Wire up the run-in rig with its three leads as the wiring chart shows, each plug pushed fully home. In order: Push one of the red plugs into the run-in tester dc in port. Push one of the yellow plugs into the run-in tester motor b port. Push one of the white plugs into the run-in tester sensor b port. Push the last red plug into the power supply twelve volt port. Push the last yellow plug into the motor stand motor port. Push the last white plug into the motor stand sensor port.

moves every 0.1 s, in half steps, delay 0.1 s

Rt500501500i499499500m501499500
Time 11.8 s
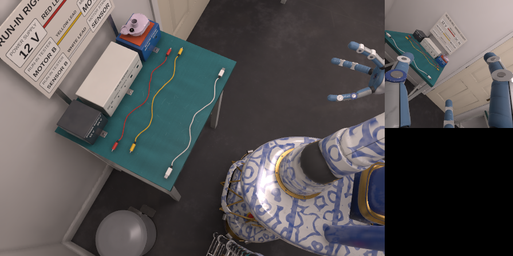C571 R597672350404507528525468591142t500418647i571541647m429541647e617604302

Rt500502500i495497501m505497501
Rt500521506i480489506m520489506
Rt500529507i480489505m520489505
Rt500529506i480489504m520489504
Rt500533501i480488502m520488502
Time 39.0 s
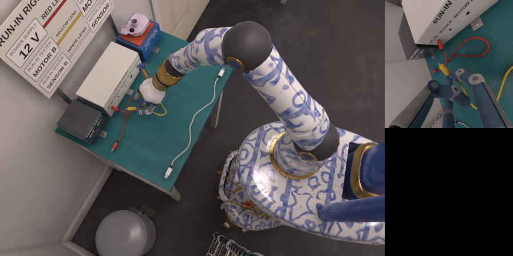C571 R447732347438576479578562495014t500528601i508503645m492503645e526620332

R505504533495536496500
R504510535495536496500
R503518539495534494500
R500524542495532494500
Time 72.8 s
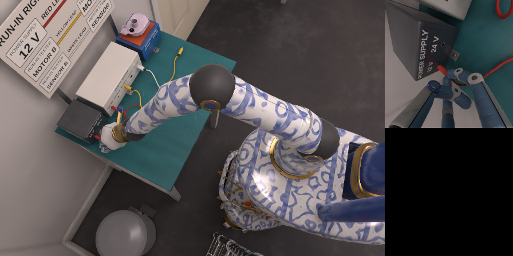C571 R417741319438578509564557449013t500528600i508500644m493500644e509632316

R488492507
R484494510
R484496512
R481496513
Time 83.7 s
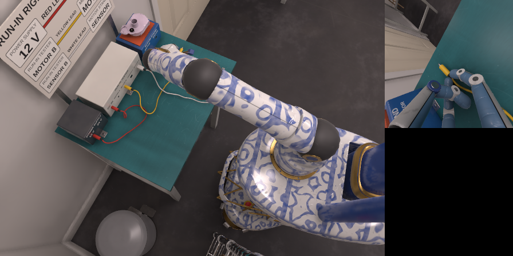C571 R480750412525578558469563429015t500528601i508504646m491504646e504648330

Ri489501495m511500495
Rt500500501i489502496m510501496
Rt500500502i490502496
hold
hold
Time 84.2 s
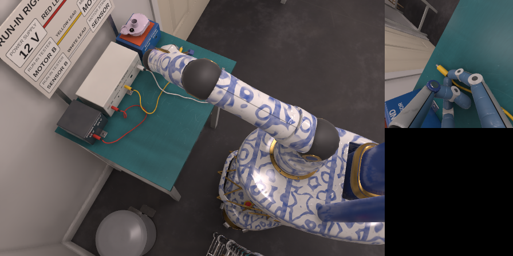C571 R480751412525578558469563429014t500528602i508502645m492502644e504648330

hold
hold
R500496500
R500488500
R500472500500496500500
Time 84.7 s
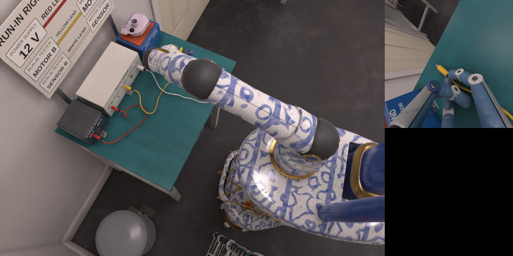C571 R480750412525578558469563429015t500528603i508503645m492503645e504648330

R499458498500492500500
R495446494498484499500
R494438494499476498500
R494442494499468498500
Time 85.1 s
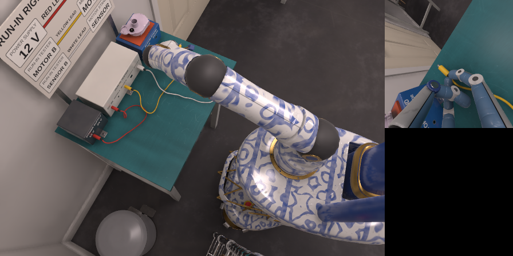C571 R479742411521578559474563426015t500528603i508504645m492504645e507641328

R494454492496464499500
R494472492496462499500
R495486496496462499500
R497496497496462499500
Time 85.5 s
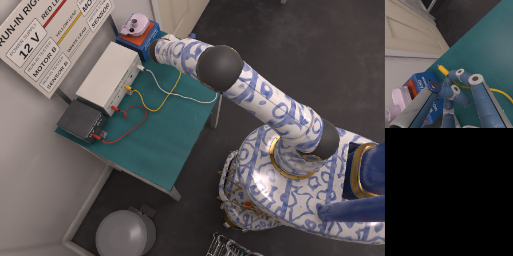C571 R478732410506579561495561421015t500528603i508504645m492504645e514629326

R497500495498462499500
R495500494498462499500
R497500495496462499500
R499500498496460499500
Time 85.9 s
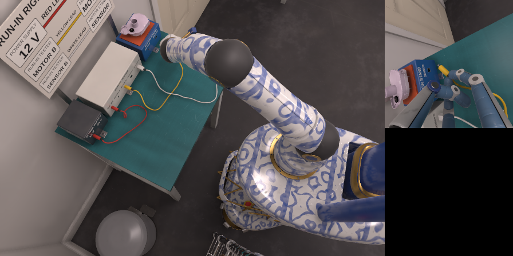C571 R476732409489580559518560422015t500528603i508504645m492504645e518625327

R497500497496460499500
R497498497496462499500
R499500498496462499500
R496502499496462499500
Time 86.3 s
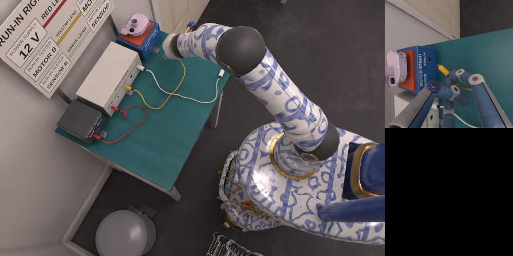C571 R475732408474582552541558429015t500528603i508504645m492504645e524621332

R494508498496462499500
R489514497496462501500
R485522495496462501500
R481530494496466501500
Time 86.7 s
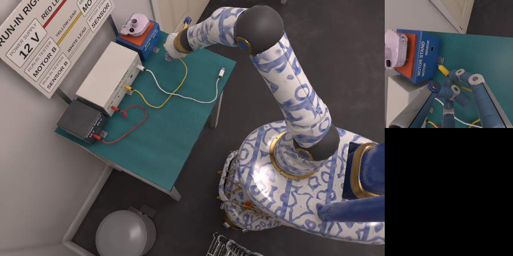C571 R473734407462583541559556442015t500528603i508504645m492504645e533620343

R480532496498470501500
R484526497498478501500
R490518499498486501500
R496508499
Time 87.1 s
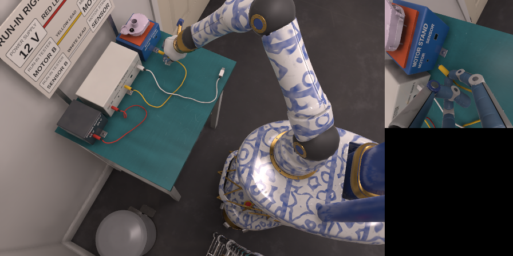C571 R468740405454584530571555456015t500528603i508504645m492504645e542626358

hold
hold
hold
R495500503501498502500
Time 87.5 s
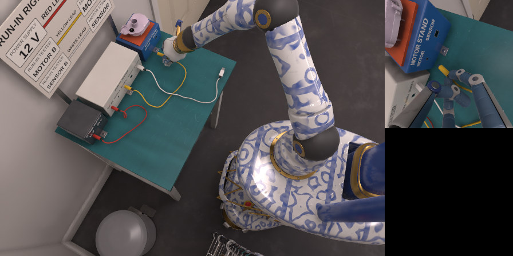C571 R468741405453584529572555458015t500528603i508504645m492504645e544628360

R491502503503498505500
R486506504504496507500
R481500507505494510500e435502451
R478494510505494510500e450506464
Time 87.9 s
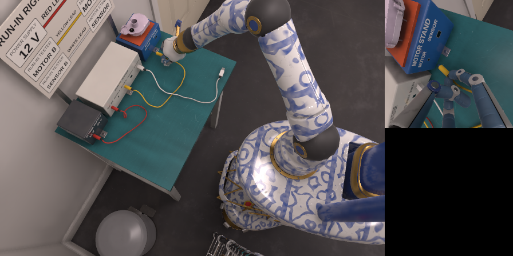C571 R466741406450581529571558459015t500528603i508504645m492504645e538627356

R480494511505496510500e470508481
R485498508
R488498507
R490498505
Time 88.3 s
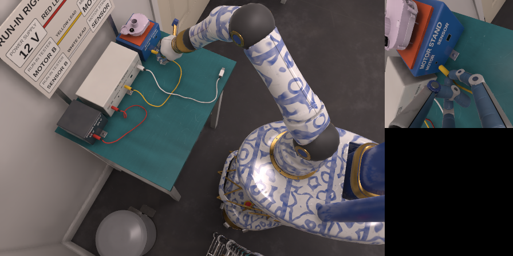C571 R462740408444577530568564464015t500528603i508504645m492504645e531629351

R493500504
R495500503
R495500503t500500498i490499495m510498495
Ri489497493m510497494
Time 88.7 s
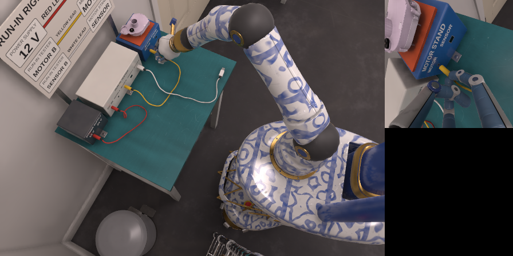C571 R460741408444577530568564463014t500528603i506505645m493505645e531630352

Rt500500499i488496492
Rt500500501
hold
Ri488497493m511497494
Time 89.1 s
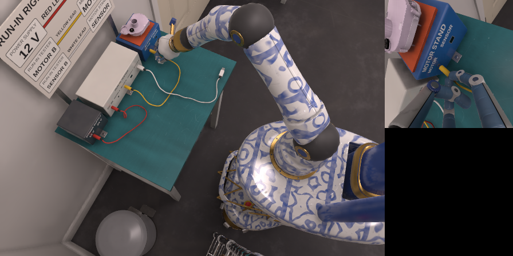C571 R460741409444577530568564464014t500528601i506505644m492505645e531630352

R498496501
R495494503
R490492505
R486492506
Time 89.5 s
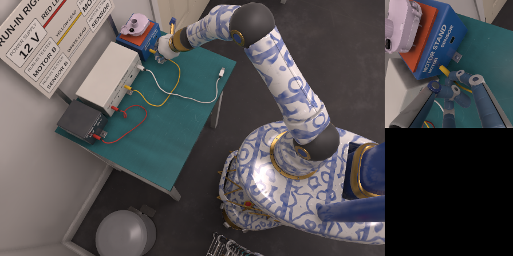C571 R460740409444577530568564464014t500528602i506505644m492505645e531630353

R483494507
R483494509
R481494509
R480494511501500502500i488492492m511492493
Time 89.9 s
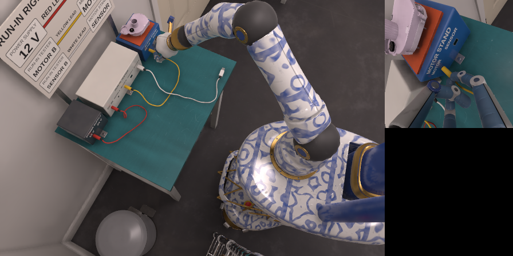C571 R458739409444578530568563463019t500528602i506509645m492509646e533630354

R480496511m511490493
R484498510
R485496508
Rt500500499m511491494
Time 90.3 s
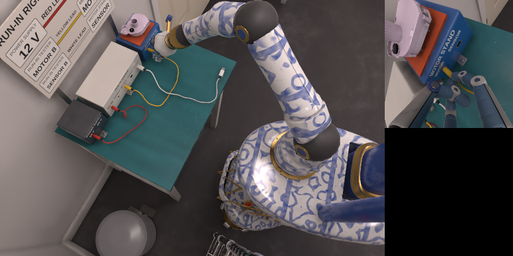C571 R457739410444577530568563464021t500528602i507511645m492511646e533631355

R490500505t500500498m511490493
R493502502
R498504499
R503504497
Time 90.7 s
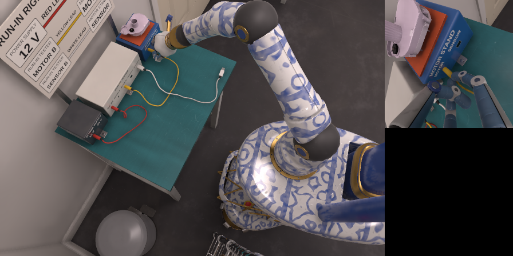C571 R457739410444577530568563464020t500528600i507510645m492510645e533631355

R505504497t500500501
R505502497t500500502i487496492m511496494
hold
R502500499i487499493m511499495
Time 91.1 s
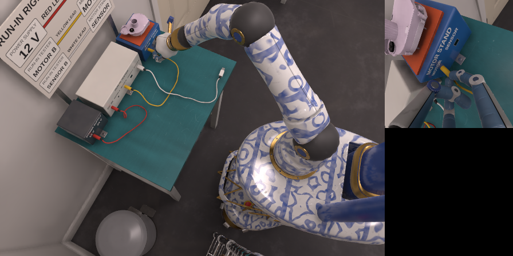C571 R458740410443577530568564464015t500528601i507505645m493505645e531631353

hold
Rt500500499
Rt500500498i505503500m494503500
Ri508505499m492505499
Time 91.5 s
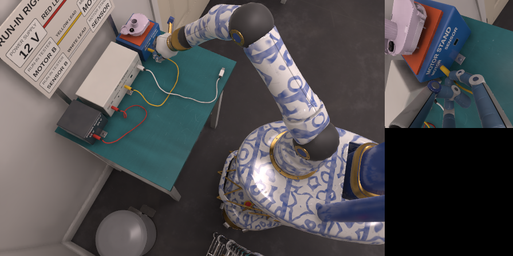C571 R458740409443577530568564464014t500528602i507505644m493505645e531631353

hold
Rt500500501i507504501m494503501
Ri501500502m500500502
Ri498498502m502498502
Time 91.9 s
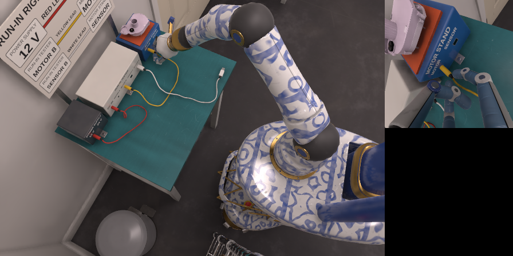C571 R458740409443577530568564464026t500528601i515510644m485509644e531630353

Rt500500501i497497502m503498502
Rt500500501
hold
Rm501499500
hold
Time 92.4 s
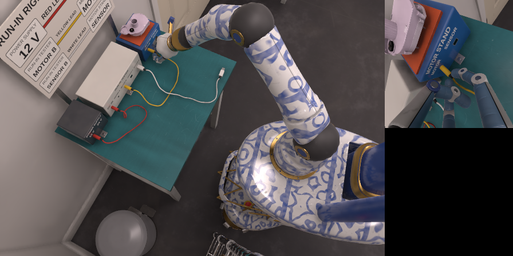C571 R458740409443577530568564464022t500529602i512507646m487508647e531630353

hold
hold
R502492499
R507482498500502500500e516486501
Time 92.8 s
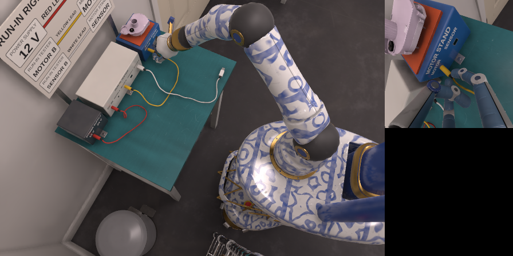C571 R458740409443577530568564464022t500529602i512507646m488507647e531630353

R517472493500506500500e516472488
R529466486500512500500e509462469
R539464476498518499500e496454444
R550470471499524498500e487456427
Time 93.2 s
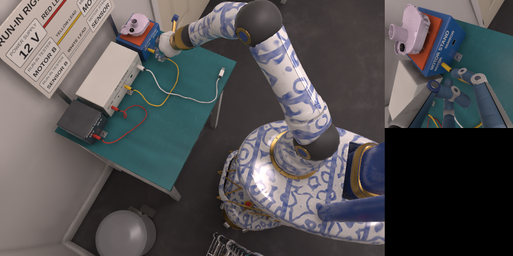C571 R463733407445576534565564460021t500528602i512507646m488507647e534625350

R553478470501532498500t500500499e475464417
R553488470501536498500t500500498e469476415
R553496470501538498500
R552498472500540500500t500499500
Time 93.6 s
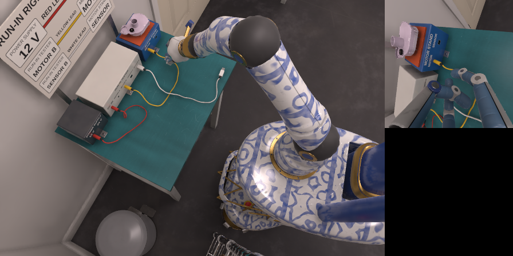C571 R475729401455577545554564445021t500528601i512507646m488507647e529617333

R552498474501540498500t500500501
R552498474501540498500
R550500471501540498500t500500501
R550500471501540498500t500500501
